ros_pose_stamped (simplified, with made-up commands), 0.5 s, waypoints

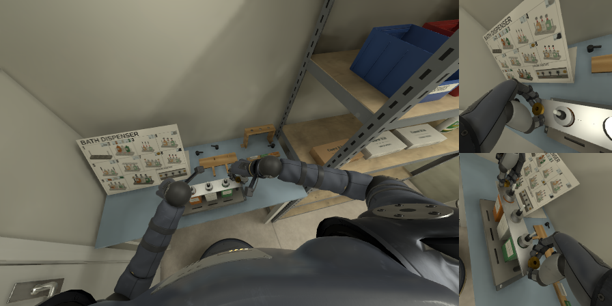R 396 -122 141, 0 -1 -100, 74 68 -1, 24, tips 15 28 125, 24 67 126, 7 67 126, -10 40 66, -21 39 59. L 397 141 140, 0 -1 -100, -77 -64 1, 23, tips 15 -28 124, 24 -66 126, 6 -66 125, -10 -40 66, -21 -39 59. Base. Camera 120 -17 763, 56 -13 -82, -23 -97 0
right_pose: {position: {x: 0.3958, y: -0.1220, z: 0.1408}, orientation: {x: 0.402, y: 0.916, z: -0.006, w: 0.002}}
right_gripper: {position: 0.0243}
right_thumb: {thumb_x: 0.0148, thumb_y: 0.0275, thumb_z: 0.1246}
right_index: {index_x: 0.0236, index_y: 0.0669, index_z: 0.1257}
right_middle: {middle_x: 0.0065, middle_y: 0.0668, middle_z: 0.1258}
right_ring: {ring_x: -0.0097, ring_y: 0.0400, ring_z: 0.0660}
right_little: {little_x: -0.0214, little_y: 0.0388, little_z: 0.0593}
left_pose: {position: {x: 0.3974, y: 0.1408, z: 0.1405}, orientation: {x: 0.905, y: -0.426, z: 0.003, w: 0.006}}
left_gripper: {position: 0.0234}
left_thumb: {thumb_x: 0.0153, thumb_y: -0.0277, thumb_z: 0.1243}
left_index: {index_x: 0.0240, index_y: -0.0661, index_z: 0.1258}
left_middle: {middle_x: 0.0064, middle_y: -0.0661, middle_z: 0.1251}
left_ring: {ring_x: -0.0103, ring_y: -0.0400, ring_z: 0.0657}
left_little: {little_x: -0.0213, little_y: -0.0391, little_z: 0.0592}
base: {forward: 0.0000, left: 0.0000, turn_left: 0.000}

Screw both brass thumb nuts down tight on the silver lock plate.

right_pose: {position: {x: 0.3961, y: -0.1212, z: 0.1416}, orientation: {x: 0.588, y: 0.809, z: -0.003, w: 0.000}}
right_gripper: {position: 0.0050}
right_thumb: {thumb_x: 0.0159, thumb_y: 0.0427, thumb_z: 0.1196}
right_index: {index_x: 0.0227, index_y: 0.0604, index_z: 0.1240}
right_middle: {middle_x: 0.0056, middle_y: 0.0597, middle_z: 0.1227}
right_ring: {ring_x: -0.0097, ring_y: 0.0401, ring_z: 0.0632}
right_little: {little_x: -0.0203, little_y: 0.0388, little_z: 0.0564}
left_pose: {position: {x: 0.3977, y: 0.1405, z: 0.1409}, orientation: {x: 0.774, y: -0.633, z: 0.000, w: 0.001}}
left_gripper: {position: 0.0055}
left_thumb: {thumb_x: 0.0160, thumb_y: -0.0412, thumb_z: 0.1202}
left_index: {index_x: 0.0227, index_y: -0.0580, index_z: 0.1232}
left_middle: {middle_x: 0.0064, middle_y: -0.0598, middle_z: 0.1229}
left_ring: {ring_x: -0.0101, ring_y: -0.0400, ring_z: 0.0613}
left_little: {little_x: -0.0203, little_y: -0.0391, little_z: 0.0563}
base: {forward: -0.0001, left: -0.0001, turn_left: 0.000}
